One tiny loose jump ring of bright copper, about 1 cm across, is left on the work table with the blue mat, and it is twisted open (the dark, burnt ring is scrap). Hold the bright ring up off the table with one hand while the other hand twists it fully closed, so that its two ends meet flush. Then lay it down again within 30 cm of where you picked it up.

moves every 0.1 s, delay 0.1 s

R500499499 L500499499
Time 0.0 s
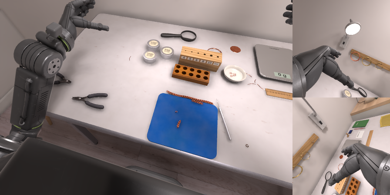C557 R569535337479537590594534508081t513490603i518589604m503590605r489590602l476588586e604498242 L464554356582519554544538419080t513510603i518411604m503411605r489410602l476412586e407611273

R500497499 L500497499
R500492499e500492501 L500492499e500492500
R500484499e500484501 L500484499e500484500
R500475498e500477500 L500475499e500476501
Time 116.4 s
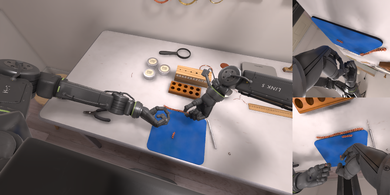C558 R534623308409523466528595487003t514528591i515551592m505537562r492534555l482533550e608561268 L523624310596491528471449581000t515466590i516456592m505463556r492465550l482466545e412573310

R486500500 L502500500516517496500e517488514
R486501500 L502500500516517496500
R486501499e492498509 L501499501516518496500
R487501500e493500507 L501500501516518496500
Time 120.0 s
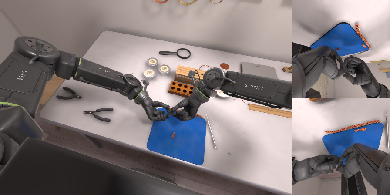C557 R524622307409523465528595487000t514534590i516545592m505537558r492533552l483533547e604560272 L524622308593479469500417555000t515466590i516456592m505463556r492466550l482466545e427564317

Rr500500498l500500498
Rm500500497r500500498 Lt501498499
Lt500499500i500501500
Lt500501500i500499500
Lt500502500i500498500
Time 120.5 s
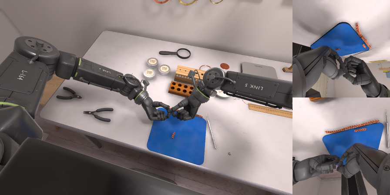C557 R524622307409523465528595487000t514534590i516545592m505537555r492533550l482533545e604560272 L524622308593479469500417555000t515466591i516456592m505463556r492466550l482466545e426564317

Rm500501499r500501499l500501499 Lt500503500i500497500
Ri501496498 Lt500503500i500496500m500500501r500500501l500500501
Li499496500m500500504r500500502
Rr499501499l500501499 Lm500500505r500500503
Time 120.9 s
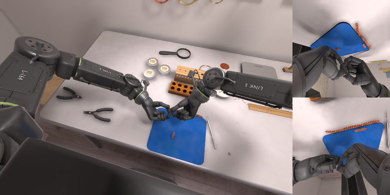C557 R524622307409523465528595487000t515535590i516544591m505538554r492534549l482534544e604560272 L524622308593479469500417555000t515469591i516453592m505463556r492466550l482466545e427564317

Lt500502500i499497500m500500505l500500501
L497500500l500500501
Rr500501500 L495500500499499500500t500502500r500500502l500500501
Rt500502499i500498499 L493501498496494500500m500500501l500500501
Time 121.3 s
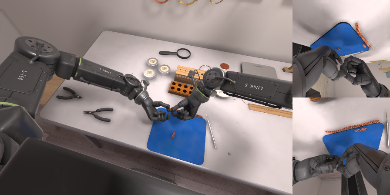C557 R524622307409523465528595487000t515535590i516543591m505538554r491535548l482535544e604560272 L524622308593479469500417555001t515471591i515449592m505464561r492466553l482466546e426564317

Rm500499502r500500501l500500501 L493501496492488500500l500500501
Rl500499502 L493501494489484500500r500500501l500500501
Rm500499503r500500502 L493500493487482500500r500501501l501501503
L494500493487482500500
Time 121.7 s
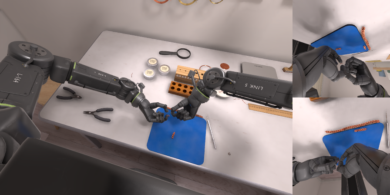C557 R524622307409523465528595487000t514535590i516544592m505537555r491535549l482534545e604560272 L521623307596477484492422562002t515472590i515449592m505464562r492466555l482466547e419567313

Rr500500501l501500501 L494500493487482501500
L495500493487482500500e480513484
Rt500501499i500498499 L495500493487481500500e481514483
L495500493487482500500e481516481
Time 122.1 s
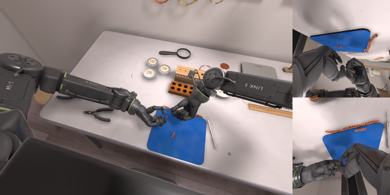C557 R524622307409523465528595487000t514535590i516544592m505536557r492535550l482534546e604560272 L520623306597477509477433571003t515472591i515449592m505464562r492467555l482467550e412572308

L495500494488483500500e481517479
L496500496491488500500
L497500497
L499500498
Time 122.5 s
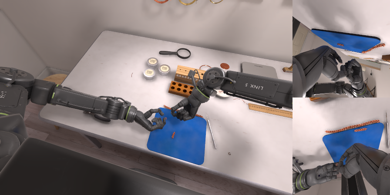C558 R523624308409523466528595487000t514534590i516544591m505536557r492535551l482534546e603562274 L518625307593480530464443574003t515472591i515449592m505464562r492467555l482467550e406578304

Rt501502500
hold
hold
Rt500502499
Lt500503504i499496505
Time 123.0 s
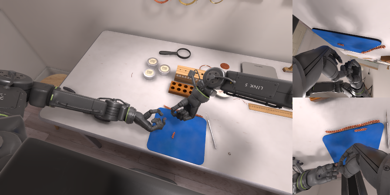C558 R523624308409523466528595487000t515534590i516544592m505536557r492535551l482534546e603562274 L517625307593480530464443574003t515472591i515449592m505464562r492467555l482467550e406578303

Lt499513511i497484512
Lt499527514i497471513
Lt499531509i499470507
Lt499526503i500477500
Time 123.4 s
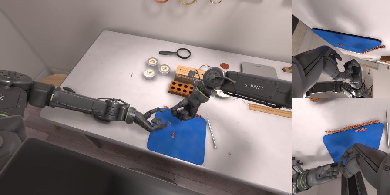C558 R523624308409523466528595487000t514534590i516544592m505536557r492535551l482534546e603562274 L517625307593480530464443574039t514495605i512422606m505464562r492467555l482467550e406578303

Lt499515499
Lt499508499
hold
hold
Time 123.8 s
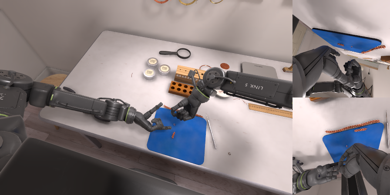C558 R523624308409523466528595487000t514534590i516544592m505536557r492535551l482534546e603562274 L517625307593480530464443574060t513510603i512411604m505464562r492467555l482467550e406578304

hold
hold
hold
Lt500491502i500509502
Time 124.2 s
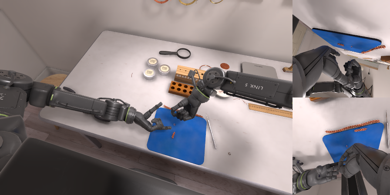C558 R523624308409523466528595487000t514534590i516544592m505536557r492535551l482534546e603562274 L517625307593480530464443574061t513511603i512411604m505464562r492467555l482467550e406578304

Lt500485502i500515502
Lt500484501i500516501
Lt500489500i500511500
Lt500491500i500510500
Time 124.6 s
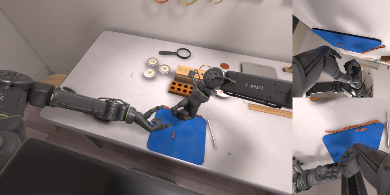C558 R523624308409523466528595487000t514534590i516544592m505536557r492535551l482534546e603562274 L517625307593480530464443574036t513495605i512428605m505464562r492467555l482467550e406578304

Rt501501499 Lt500489500i500512500
Ri501499499 Lt500488500i500512500
Lt500490500i500512500
Rt500501499 Lt500491500i501511500
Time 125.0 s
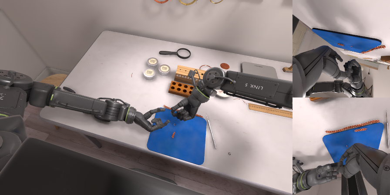C558 R523624308409523466528595487000t515534590i516544591m505536557r492535551l482534546e603562274 L517625307593480530464443574018t513483605i512441606m505464562r492467555l482467550e406578304

Lt499490500i500506500
Ri500498499 Lt500499499i500503499
Lt500494498i501508498m500500499r500500499l500500499
Rt500502500 Lt500497500i500502500m499500500r499500500l500500501
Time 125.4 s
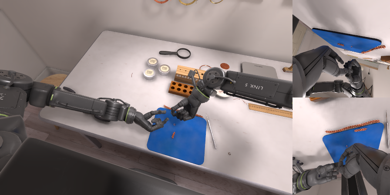C558 R523624308409523466528595487000t515534590i517544591m505536557r492535551l482534546e603562274 L517625307593480530464443574008t513477604i513449605m505464562r492467555l482467550e406578304

Ri500498499 Lt500495499i500503499l499500500
Lt501492498i501505498m500500498r500499498l500500499
Lt500499500i500498500m500500501r500499500l501500500
Lt500499500i500501500m501500500l501500500
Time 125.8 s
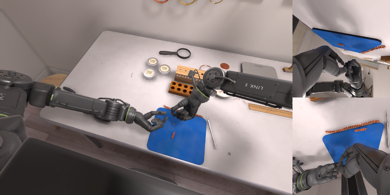C558 R523624308409523466528595487000t514534590i516544591m505536557r492535551l482534546e603562274 L517625307593480530464443574000t513470603i514452604m505464562r492466554l482467549e406578304

L501499499t500496499i500504499m500500499r500500499l500500499
Lt501491497i502509497m500500497r500500498l500500498
Lt499503501i499496501m500500501r500500501l500500501
L501499500
Lt499506502m500500502r500500502
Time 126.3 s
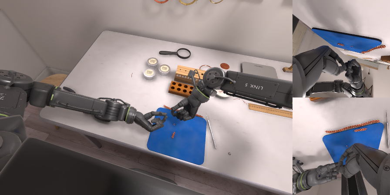C558 R523624308409523466528595487000t514534590i516544591m505536557r492535551l482534546e603562274 L518625307593480530464443574000t513468603i514454604m505464561r492466554l482467549e406578304

L502499500
hold
hold
L502500499
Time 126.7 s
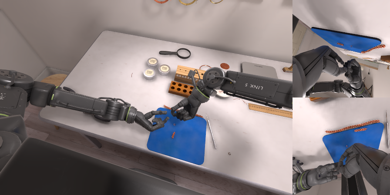C558 R523624308409523466528595487000t514534590i516544591m505536557r492535551l482534546e603562274 L518625307593480530464443574003t512473604i513450605m505464562r492466556l482467550e407578304

hold
L502499500
hold
L502499500
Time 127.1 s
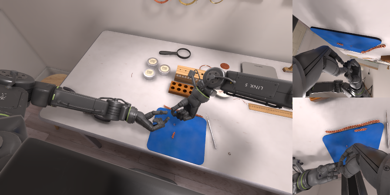C558 R523624308409523466528595487000t514534590i516544591m505536557r492535551l482534546e603562274 L519625307593480530464443574003t512473604i513450605m505464562r492466556l482467550e407578304

hold
L502499499
L502499500
hold
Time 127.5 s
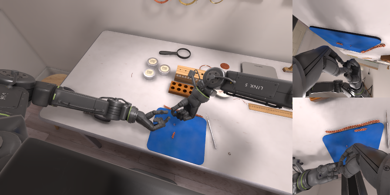C558 R523624308409523466528595487000t514534590i516544591m505536557r492535551l482534546e603562274 L519625307593480530464443574003t512473604i513450605m505464562r492466556l482467550e407579304

hold
hold
R502499497507499495500 L492496501501507504500
R505499496514498491500t500500499i500500499m500500501r500499501l500500501 L484492504502514508500
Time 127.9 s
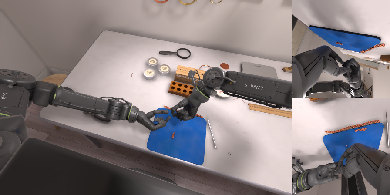C558 R523624308409523466529595487000t514534590i516544591m505536557r492535551l482534546e604561273 L520625307593480530464443574003t512473604i513450605m505464562r492466556l482467550e408577305

R506499496519497488500t500498500i499503500m500500502r500499502 L478489507502520511500
R506501496520497487500t500495500i499505500r500499504l500500502 L477489508502521512500
R506503496520497487500t500496501m500500502r500500504 L477489508502522512500
R506504495520497486500m500500502r500500502 L478490508502521511500e510465512
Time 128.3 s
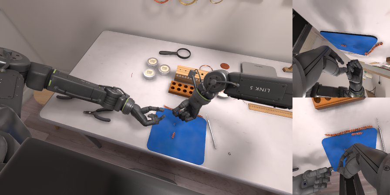C558 R526625307415543470542590509000t514532590i516547591m505536559r492534553l482534547e606554272 L513622309599491509488438578004t512473604i513450605m505464562r492466556l482467550e410560313

R505506495520496486500m500500502r500500502l500500501 L484493505501515508500e505479506
R505508495520496486500m500500502r500500501 L492497503501508505500e502493502
R504510495520496486500m500500502 Le501498501
R504511495520497486500l500500501 L500499500
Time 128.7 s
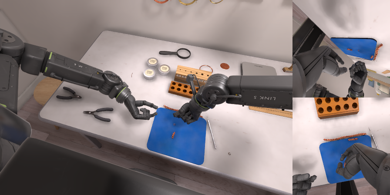C558 R528628306425562479555577531000t514530591i515549591m505536561r492534556l482534549e605548273 L507620310600500492506437577004t512473604i513450605m505464562r492466556l482467550e411555314

R503512495520497486500
R503513496520497487500
R502513496521497487500l500499500
R502513496521496487500
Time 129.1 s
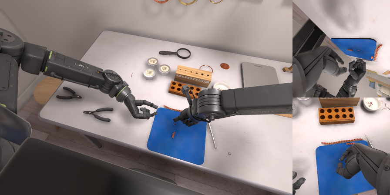C558 R530633305437577493565558550000t514530591i515549591m505536562r492534556l482534549e603549275 L508620311600500492506437577004t512473604i513450605m505464562r492466556l482467550e411555314

R501511496521496486500
R500509496521497486500l501500501e485518511
R499507496521497487500e483517512
R499505496520497488500
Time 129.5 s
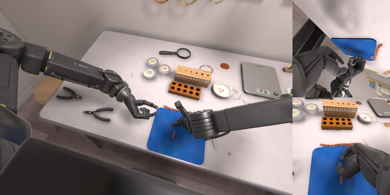C558 R530637305450586511570532564000t514530591i515549591m505536562r492534556l482533550e599556279 L508620311600500492506437577004t512473604i513450605m505464562r492466556l482467550e411555314

R499505497514498491500
R500506498
R500506499
R500506499500500500500
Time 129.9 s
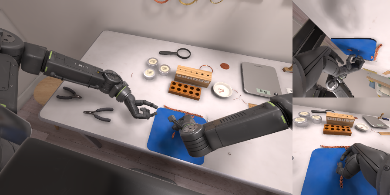C558 R530639304458588523570515569000t514530591i515549591m505536562r492534556l482533550e595560281 L508620311600500492506437577004t512473604i513450605m505464562r492466556l482467550e412555314

hold
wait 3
Lt500501500i499497501
Lt500509502i499488503
Lt500521502i499477502
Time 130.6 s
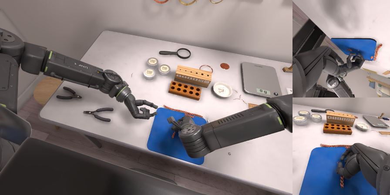C558 R530641304458588523570515569000t514530591i515549591m505536562r492534556l482533550e595561281 L508620311600500492506437577005t512473605i513448605m505464562r492466556l482467550e411555314

Lt500532500i499473500
Lt501527498i500480498
Lt501519497i501482496
Lt500510497
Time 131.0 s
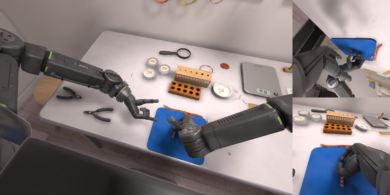C558 R530641304458588523570515569000t514530591i515549591m505536562r492534556l482533550e595561281 L508620311600500492506437577049t513504605i512421606m505464562r492466556l482467550e411555314

hold
hold
Lt500501500
hold
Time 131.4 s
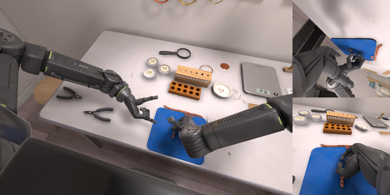C558 R530641304458588523570515569000t514530591i515549591m505536562r492534556l482533550e595561281 L508620311600500492506437577059t513511603i513414605m505464562r492466556l482467550e411555314

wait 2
R501502500 Lt500498501i500502501
R501505500 Lt500492501i500507497
R501507500 Lt500490498i500512491
R501506500 Lt500488494i500511488
R500505500 Li500510488
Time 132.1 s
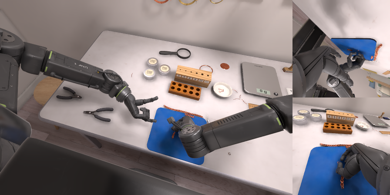C558 R530642305458588523570515569000t514530591i515549591m505536562r492534556l482533550e595562281 L508620311600500492506437577047t512504603i513425600m505464562r492466556l482467550e412555314

R500503499 Li501510493
R500502499 Li501511497
Lt499505491i501510500
Lt499500487i501512500
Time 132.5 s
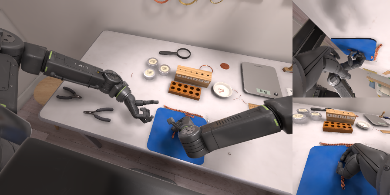C558 R530644305458588523570515569000t514530591i515549591m505536562r492534556l482533550e594563281 L508620311600500492506437577030t514494602i514438591m505464562r492466556l482467550e411555314

Lt500492491i501511501
Lt501489494i501505500
Lt501490497i501504500
Lt501491499
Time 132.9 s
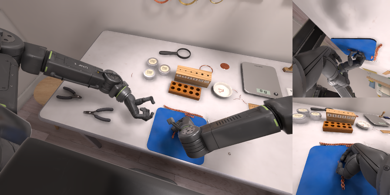C558 R530644305458588523570515569000t514530591i515549591m505536562r492534556l482533550e594563281 L508620311600500492506437577018t514486591i515448592m505464562r492466556l482467550e411555314

Lt501490500
Lt501489500
Lt500497499i500502499
Li500504498m500500499r500500499l500500499
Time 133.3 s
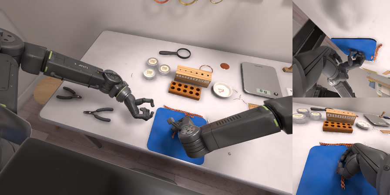C558 R530644305458588523570515569000t514530591i515549591m505536562r492534556l482533550e594563281 L508620311600500492506437577005t515475591i516450592m505464562r492466556l482467550e411555314

Lt500501500i499500500m500500501r500501500
Lt500497500m500500501
Li500498501
Rt500503500i500497501 Ll500500501
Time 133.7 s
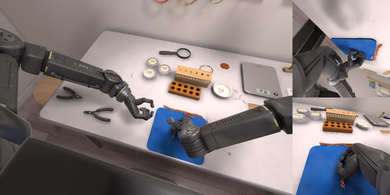C558 R530644305458588523570515569000t514530591i515549591m505536562r492534556l482533550e594563281 L508620311600500492506437577004t515474591i515451592m505464563r492467555l482467550e411555314

Rt500505500i500495501 Lt500498499i500503499m500500499r500499499l501500500
Lt500498500i499500500m500500499r500499500
Rt501504500i501495499 Lt500498499i500502499
Rt500500499i500498498 Lt500499500i500499500
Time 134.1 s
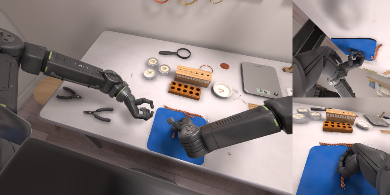C558 R530644305458588523570515569000t514534591i516545593m505536562r492534556l482533550e594563281 L508620311600500492506437577001t515472590i515451591m505464562r492466555l483467550e411555314

R500498499t501503498i501495497m500500499r500500498l500500498 Lm500500501
R500497499m500500497
R500493499r500500497l500500498
R501490499m500500497l500500498
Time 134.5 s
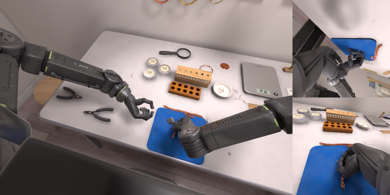C558 R530643305458588523570515569000t515534590i516543591m505536560r492534554l482533549e595562281 L508620311600500492506437577001t515471590i515451591m505464563r492466555l483467550e411555314

R501487499m500500497r500500498l500500498
R501486499r500500498
R500489499r500500498l500500498
Rm500501499l500501498
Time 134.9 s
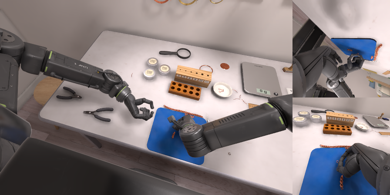C558 R531639305458588523570515569000t515534590i516543592m505536557r492534552l482533547e596559280 L508620311600500492506437577001t515471590i515451591m505464563r492466555l483467550e411555314

Rm500501499r500501498
hold
hold
R499493501495496502500 L500499498502499500500
R499486503489492503500 L501499498504499501500
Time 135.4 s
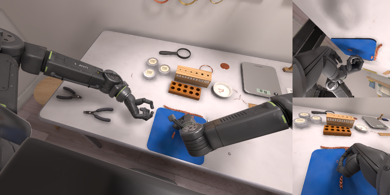C558 R530638305458588522570516569000t515534590i516543592m505537556r492535550l482534545e596558280 L508620311600500492506437577001t515471590i515451591m505464563r492466555l483467550e411555314

R498481504485490505500 L502499499505499501500e499501499
R498480504484489505500e512469492 L504500499506499501500e499502499
R498482504484489506500e512476490 L506500499506499501500e501503500
R498483504484488506500e508478492 L508500498506499501500
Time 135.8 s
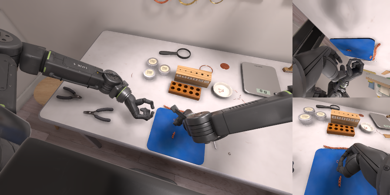C557 R530630304452588502561531573000t515534590i516543592m505537556r492535550l482534545e601546276 L509618309600501494506432573001t515471590i515451591m505464563r492466555l483467550e411553312

R498484504484488506500e504476495 L512500498506499501500
R498485505484489505500e499475499 L514500497506499501500
R497487505484489505500e496480501 L516501497506499502500
R497488505484489505500 L517501497506499502500
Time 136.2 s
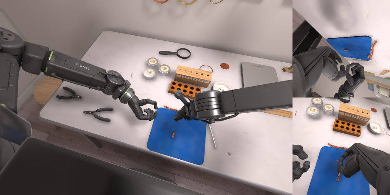C558 R529627307448583478548549573000t515534590i516543592m505537556r492535550l482534545e601540277 L512620310600503495506427568001t515471590i515451591m505464563r492466555l483467550e414554315

R497489504484489506500 L518501498506499501500
R497491504484489506500 L518501497506499501500
R496493504484488506500 L517501497506499501500
R496494504484488505500 L515500497506499501500
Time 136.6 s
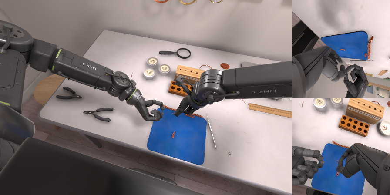C558 R527623308447573457535565567000t515534590i516543592m505537556r492535550l482534545e599539278 L519621309600505496506423563001t515471590i515451591m505464563r492466555l483467550e419553318

R496496503484488505500 L511500498506499501500
R497497503485489505500 L507500499506499501500
R497499501489492504500 L504500499
hold
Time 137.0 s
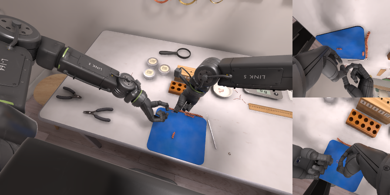C558 R526621309451560437522579557000t515534590i516543592m505537556r492535550l482534545e597544280 L522621309600506497507419558001t515471590i515451591m505464563r492466555l483467550e422552319

hold
hold
hold
L502500500
L504500501
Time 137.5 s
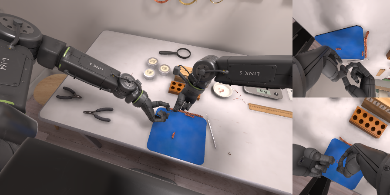C558 R526621309451557434520581555000t515534590i516543592m505537556r492535550l482534545e596545281 L523621309600507498507418557001t515471590i515451591m505464563r492466555l483467550e422552320

L505500500
L505500500
L504500499
hold
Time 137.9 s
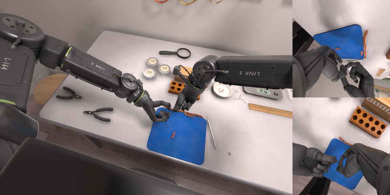C558 R526621309451557434520581555000t515534590i516543592m505537556r492535550l482534545e596545281 L524621310600507498507418557001t515471590i515451591m505464563r492466555l483467550e424552320

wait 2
Lt500498500i500502500
Lt500496500i500504500
Li500504500
Lt500496500i501505500
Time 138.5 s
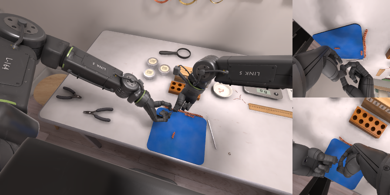C558 R526621309451557434520581555000t515534590i516543592m505537556r492535550l482534545e596545281 L525621310600507498507418557000t515469590i515453592m505464563r492466555l483467550e424553320

Lt500497501i501504500
Lt500497501
Lt500501500i500501500
Lt500499498i500503498m500500499r500500499
